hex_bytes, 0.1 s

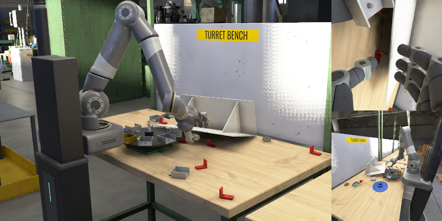R 131 497 1701, 42 61 67, 32 -79 52, 34, tips 0 -30 176, 30 28 178, 0 28 178, -30 28 178. Base. Camera 1450, -1 23 97, 100 3 0

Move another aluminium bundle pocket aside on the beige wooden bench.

7FF80E82C800800800CB08008267F98007DB7FF8007DF8028007E17FF800800800
